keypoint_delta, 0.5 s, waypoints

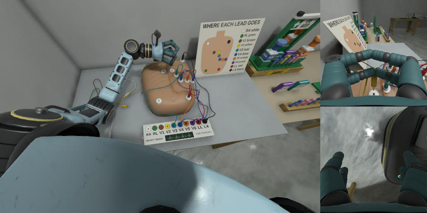R 239 930 -258, -2 100 -5, -96 0 28, 112, tips 19 -66 131, 19 66 131, -19 66 131, -19 -66 131. L 93 348 476, 99 10 5, 5 0 -100, 0, tips 19 2 108, 19 -7 111, -19 -4 106, -19 9 105. Base. Head 20 62. Camera 1358, 0 88 47, 100 0 0

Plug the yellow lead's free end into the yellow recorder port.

R500500500500500500500499499t500500500i500500500m500500500r500500500 L502513500500502496500502504t500485487i500523475m500515484r500486487 B500500499 E499500
